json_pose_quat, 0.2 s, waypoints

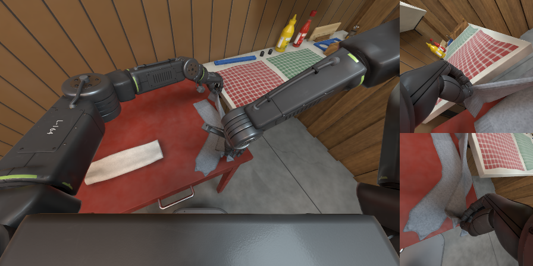R 329 -93 898, -31 18 -94, 80 -48 -35, 0, tips 13 37 102, 17 48 105, 3 47 104, -10 43 102, -23 45 92. L 631 -75 899, 10 -18 -98, -45 87 -20, 0, tips 14 -37 102, 17 -48 105, 4 -48 104, -10 -44 102, -23 -45 92. Base. Head 0 57. Camera 125 -1 1347, 54 0 -84, 0 -100 0
{"right": {"position": [0.329, -0.093, 0.898], "rotation": [0.154, -0.855, -0.487, 0.091], "gripper": 0.000, "thumb": [0.013, 0.037, 0.102], "index": [0.017, 0.048, 0.105], "middle": [0.003, 0.047, 0.104], "ring": [-0.010, 0.043, 0.102], "little": [-0.023, 0.045, 0.092]}, "left": {"position": [0.631, -0.075, 0.899], "rotation": [0.025, -0.236, 0.966, -0.099], "gripper": 0.000, "thumb": [0.014, -0.037, 0.102], "index": [0.017, -0.048, 0.105], "middle": [0.004, -0.048, 0.104], "ring": [-0.010, -0.044, 0.102], "little": [-0.023, -0.045, 0.092]}, "base": [0.000, 0.000, 0.000], "head": [0.002, 0.999]}

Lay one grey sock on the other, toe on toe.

{"right": {"position": [0.326, -0.054, 0.864], "rotation": [0.113, -0.861, -0.492, 0.062], "gripper": 0.001, "thumb": [0.014, 0.045, 0.099], "index": [0.017, 0.041, 0.102], "middle": [0.003, 0.045, 0.103]}, "left": {"position": [0.628, -0.036, 0.865], "thumb": [0.014, -0.044, 0.100], "index": [0.017, -0.041, 0.102], "middle": [0.004, -0.046, 0.103]}, "head": [0.003, 1.000]}
